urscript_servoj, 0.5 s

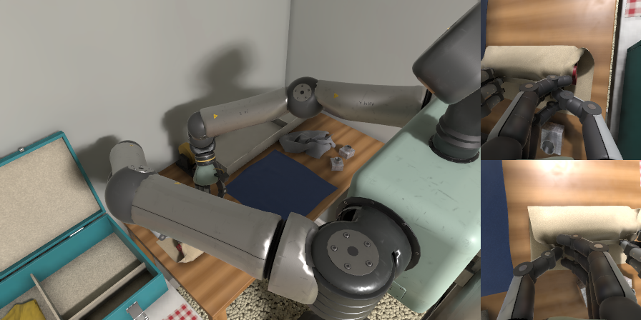R joints 89 -18 -134 34 -62 59 60, 545 91 42, -39 20 -90, 2 98 21, 0, tips 0 -5 142, 23 3 142, 0 11 147, -23 5 145. L joints 93 25 -128 60 -70 47 30, 548 236 40, -39 -26 -88, 0 96 -28, 0, tips 0 -6 139, 23 7 138, 0 -17 149, -23 6 141. Torso joints 708. Base. Camera -6 495 886, 53 -50 -69, -70 -71 -3
servoj([1.5475, -0.3220, -2.3320, 0.6002, -1.0756, 1.0325, 1.0515]) # right
rq_move(255) # right
set_thumb([0.000, -0.005, 0.142]) # right
set_index([0.023, 0.003, 0.142]) # right
set_middle([0.000, 0.011, 0.147]) # right
set_ring([-0.023, 0.005, 0.145]) # right
servoj([1.6295, 0.4313, -2.2265, 1.0406, -1.2285, 0.8133, 0.5237]) # left
rq_move(255) # left
set_thumb([0.000, -0.006, 0.139]) # left
set_index([0.023, 0.007, 0.138]) # left
set_middle([0.000, -0.017, 0.149]) # left
set_ring([-0.023, 0.006, 0.141]) # left
set_torso([0.708])
set_base([0.000, 0.000, 0.0000])

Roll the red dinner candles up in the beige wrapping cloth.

servoj([1.5420, -0.3057, -2.2955, 0.6291, -1.0861, 0.9716, 1.0453]) # right
rq_move(209) # right
set_thumb([0.000, -0.022, 0.145]) # right
set_index([0.023, 0.022, 0.147]) # right
set_middle([0.000, 0.019, 0.146]) # right
set_ring([-0.023, 0.019, 0.147]) # right
servoj([1.6255, 0.4521, -2.2109, 1.0699, -1.2151, 0.7814, 0.5387]) # left
rq_move(198) # left
set_thumb([0.000, 0.027, 0.145]) # left
set_index([0.023, -0.021, 0.147]) # left
set_middle([0.000, -0.020, 0.146]) # left
set_ring([-0.023, -0.020, 0.147]) # left
